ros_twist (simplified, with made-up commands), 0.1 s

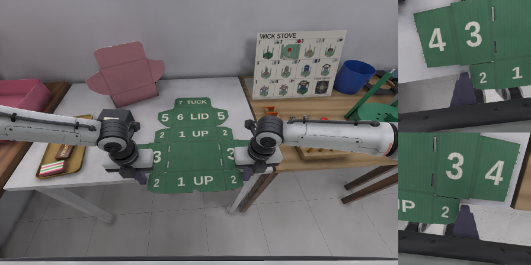R 392 -169 1, 0 0 -100, 5 -100 0, 0. L 375 195 12, 1 1 -100, 5 -100 -1, 0. Base. Head 0 52. Camera 143 -1 570, 62 0 -78, 0 -100 0

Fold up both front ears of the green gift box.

right_twist: {linear: {x: 0.004, y: 0.020, z: 0.012}, angular: {x: 0.00, y: 0.00, z: 0.00}}
right_gripper: {position: 0.000}
left_twist: {linear: {x: 0.005, y: -0.020, z: 0.015}, angular: {x: 0.00, y: 0.00, z: 0.00}}
left_gripper: {position: 0.000}
cmd_vel: {linear: {x: 0.000, y: 0.000}, angular: {z: 0.00}}
head: {pan: 0.00, tilt: 0.00}
